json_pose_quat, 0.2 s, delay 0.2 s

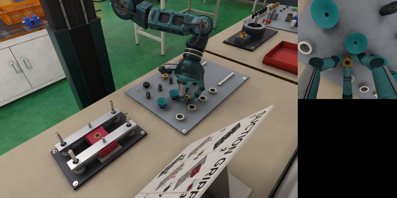R 491 112 881, 0 0 -100, -26 97 0, 18, tips 0 -17 152, 15 9 152, -15 9 151. Base. Camera 818 -337 1350, -59 48 -66, 67 74 -6
{"arm": {"position": [0.491, 0.112, 0.881], "rotation": [0.000, 0.130, -0.991, -0.002], "gripper": 0.018, "thumb": [0.000, -0.017, 0.152], "index": [0.015, 0.009, 0.152], "middle": [-0.015, 0.009, 0.151]}, "base": [0.000, 0.000, 0.000]}

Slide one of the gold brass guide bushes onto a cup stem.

{"arm": {"position": [0.490, 0.098, 0.927], "gripper": 0.003, "thumb": [0.000, -0.008, 0.148], "index": [0.002, 0.001, 0.145], "middle": [-0.003, 0.001, 0.145]}}
